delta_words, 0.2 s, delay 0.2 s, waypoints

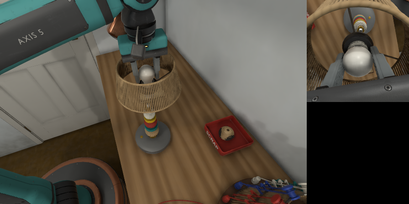R -41 301 356, 0 100 1, -98 0 -22, 45. Camera 1441, -6 76 65, 100 7 0

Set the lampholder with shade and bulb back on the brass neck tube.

R left 8 down 10 near 15 tipaway 0 close 6
